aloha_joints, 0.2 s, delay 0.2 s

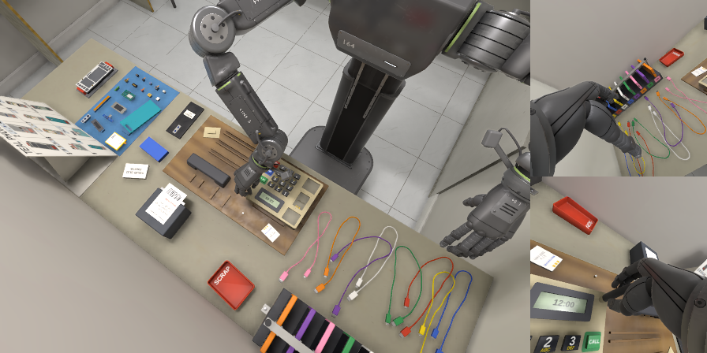R joints 91 21 -130 99 44 -66 123, 529 -108 915, -1 -1 -100, 93 -37 -1, 17, tips 12 25 104, 20 55 105, 6 54 105, -8 34 55, -18 32 50. L joints 129 89 -109 131 79 -77 43, 423 333 1207, 0 0 -100, -100 0 0, 81, tips 13 10 103, 18 -89 104, 3 -90 105, -11 -90 102, -24 -88 86. Torso joints 833. Base. Camera 711 111 1738, -28 -23 -93, -58 81 -3
[2.253, 1.554, -1.906, 2.288, 1.372, -1.346, 0.757, 1.00, 0.013, 0.010, 0.103, 0.018, -0.089, 0.104, 0.003, -0.090, 0.105, -0.011, -0.090, 0.102, -0.024, -0.088, 0.086, 1.588, 0.369, -2.264, 1.725, 0.771, -1.150, 2.147, 0.22, 0.012, 0.025, 0.104, 0.020, 0.055, 0.105, 0.006, 0.054, 0.105, -0.008, 0.034, 0.055, -0.018, 0.032, 0.050, 0.833, 0.000, 0.000, 0.000]

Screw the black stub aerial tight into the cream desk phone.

[2.257, 1.552, -1.903, 2.283, 1.377, -1.350, 0.752, 1.00, 0.013, 0.010, 0.103, 0.018, -0.089, 0.104, 0.003, -0.090, 0.105, -0.011, -0.090, 0.102, -0.024, -0.088, 0.086, 1.590, 0.611, -2.256, 1.741, 0.643, -0.503, 1.262, 0.21, 0.012, 0.025, 0.104, 0.020, 0.054, 0.105, 0.006, 0.054, 0.105, -0.008, 0.034, 0.055, -0.018, 0.032, 0.050, 0.831, 0.000, 0.000, 0.000]
